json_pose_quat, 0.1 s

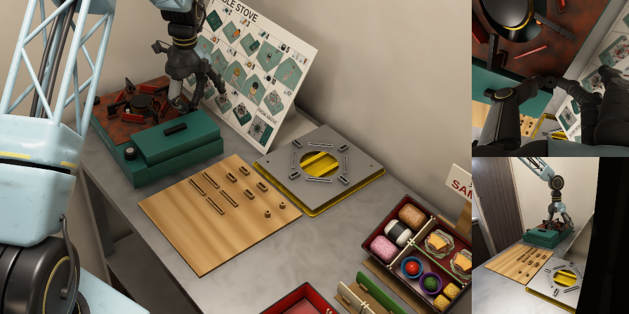R 774 285 98, 0 -1 -100, 100 -2 0, 21, tips 0 -24 175, 30 96 175, 0 21 178, -30 100 175. Camera -116 -457 969, 61 41 -68, 56 -83 1
{"arm": {"position": [0.774, 0.285, 0.098], "rotation": [0.003, 0.715, 0.699, -0.005], "gripper": 0.021, "thumb": [0.000, -0.024, 0.175], "index": [0.030, 0.096, 0.175], "middle": [0.000, 0.021, 0.178], "ring": [-0.030, 0.100, 0.175]}}

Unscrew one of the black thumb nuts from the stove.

{"arm": {"position": [0.773, 0.284, 0.102], "gripper": 0.006, "thumb": [0.000, -0.016, 0.173], "index": [0.030, 0.095, 0.176], "middle": [0.000, 0.009, 0.174]}}
